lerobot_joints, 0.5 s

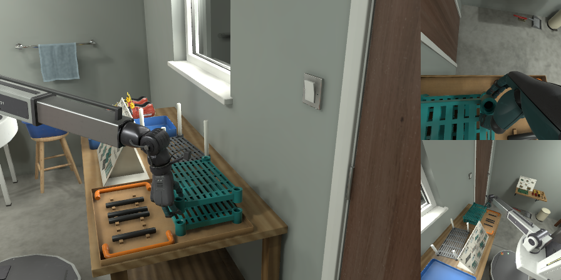R joints 36 82 294 2 -74 85, 729 -442 114, 42 48 -77, -33 -71 -62, 42, tips 15 18 122, 24 74 123, 6 76 123, -8 29 66, -17 31 59. Torso joints 702. Base. Camera 618 -1507 738, 19 91 -36, 98 -21 -2
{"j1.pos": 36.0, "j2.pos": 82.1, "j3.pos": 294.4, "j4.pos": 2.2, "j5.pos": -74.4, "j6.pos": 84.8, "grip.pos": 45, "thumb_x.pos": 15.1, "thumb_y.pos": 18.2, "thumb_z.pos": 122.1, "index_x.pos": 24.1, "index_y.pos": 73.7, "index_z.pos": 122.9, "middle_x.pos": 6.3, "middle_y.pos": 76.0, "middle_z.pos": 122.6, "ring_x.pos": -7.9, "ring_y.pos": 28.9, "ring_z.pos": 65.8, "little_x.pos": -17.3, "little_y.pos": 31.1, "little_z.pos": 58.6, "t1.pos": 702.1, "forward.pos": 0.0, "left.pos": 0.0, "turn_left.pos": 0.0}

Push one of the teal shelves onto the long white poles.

{"j1.pos": 35.9, "j2.pos": 83.7, "j3.pos": 290.9, "j4.pos": 3.4, "j5.pos": -76.5, "j6.pos": 84.9, "grip.pos": 29, "thumb_x.pos": 18.2, "thumb_y.pos": 36.8, "thumb_z.pos": 117.1, "index_x.pos": 22.2, "index_y.pos": 62.8, "index_z.pos": 120.9, "middle_x.pos": 6.2, "middle_y.pos": 67.3, "middle_z.pos": 120.4, "ring_x.pos": -8.1, "ring_y.pos": 29.0, "ring_z.pos": 63.8, "little_x.pos": -16.4, "little_y.pos": 31.1, "little_z.pos": 57.7, "t1.pos": 702.2, "forward.pos": 0.0, "left.pos": 0.0, "turn_left.pos": 0.0}
